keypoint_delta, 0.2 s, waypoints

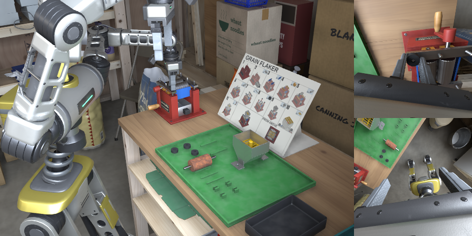R -50 311 968, 0 100 0, -18 0 -98, 110. L -51 653 1501, 0 100 0, -18 0 98, 28. Base. Camera 817, -2 48 88, 100 5 0

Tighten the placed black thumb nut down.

R500500500 L500500499505500473495500528 B500500500
